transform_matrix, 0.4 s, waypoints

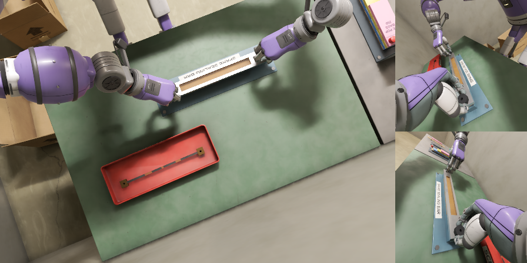R 442 -14 67, 0 -1 -100, 55 83 -1, 20, tips 14 28 124, 24 64 125, 6 63 125, -10 43 55. L 443 306 68, 0 0 -100, -3 100 0, 20, tips 16 -29 124, 24 -64 125, 5 -63 125, -10 -44 55. Base. Camera 649 -2 933, -8 4 -100, 38 92 1
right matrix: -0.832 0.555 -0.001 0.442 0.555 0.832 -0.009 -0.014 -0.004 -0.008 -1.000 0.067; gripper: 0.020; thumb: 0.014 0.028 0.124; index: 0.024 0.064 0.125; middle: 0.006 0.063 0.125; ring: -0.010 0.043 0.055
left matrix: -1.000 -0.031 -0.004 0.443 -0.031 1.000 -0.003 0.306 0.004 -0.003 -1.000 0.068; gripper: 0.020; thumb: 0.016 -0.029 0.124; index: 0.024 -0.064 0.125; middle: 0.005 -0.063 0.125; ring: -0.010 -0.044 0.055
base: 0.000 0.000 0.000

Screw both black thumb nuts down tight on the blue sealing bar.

right matrix: -0.238 0.971 0.003 0.443 0.971 0.238 -0.007 -0.014 -0.007 0.001 -1.000 0.067; gripper: 0.005; thumb: 0.017 0.043 0.120; index: 0.023 0.056 0.123; middle: 0.006 0.057 0.122; ring: -0.010 0.043 0.056
left matrix: -0.762 0.647 0.000 0.442 0.647 0.762 0.005 0.306 0.003 0.004 -1.000 0.068; gripper: 0.005; thumb: 0.015 -0.042 0.121; index: 0.023 -0.057 0.123; middle: 0.006 -0.057 0.122
